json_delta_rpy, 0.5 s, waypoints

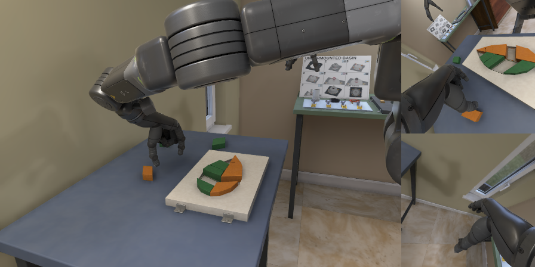R 314 -429 1068, 0 0 -100, 98 -17 0, 96, tips 15 -12 123, 21 106 124, 4 106 125, -13 107 122, -28 104 102. L 492 232 916, -3 -8 -100, 28 96 -8, 40, tips 15 -9 125, 15 -84 125, 6 -44 74, -10 -40 66, -22 -39 59. Camera 84 748 1201, 49 -81 -33, -86 -51 -3

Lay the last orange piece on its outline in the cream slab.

{"right": {"position": {"x": 0.0, "y": -0.1, "z": -0.2}}, "left": {"position": {"x": 39.8, "y": 24.0, "z": -5.1}, "rotation": {"roll": 2.5, "pitch": -1.2, "yaw": 27.0}, "grip": 0.42, "thumb": {"thumb_x": 0.1, "thumb_y": 0.3, "thumb_z": 0.0}, "index": {"index_x": 0.0, "index_y": -0.2, "index_z": 0.0}, "middle": {"middle_x": 0.0, "middle_y": 0.0, "middle_z": 0.1}, "ring": {"ring_x": 0.0, "ring_y": 0.0, "ring_z": 0.1}, "little": {"little_x": 0.2, "little_y": 0.0, "little_z": 0.1}}}
